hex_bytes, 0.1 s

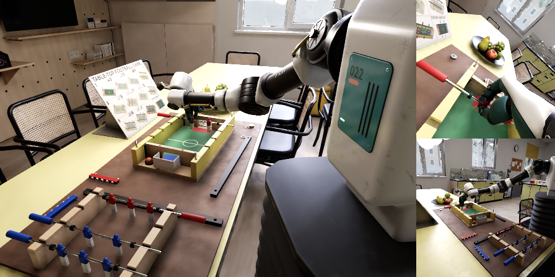R -69 446 1090, 2 100 8, 36 -8 93, 6, tips 15 35 124, 24 56 125, 6 56 126, -10 43 56, -22 41 51. Base. Camera 1286, 0 45 90, 100 0 0

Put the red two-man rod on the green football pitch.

7FE8038187EF7FF800FFF800800800800800800800800800800800800800800800800800800
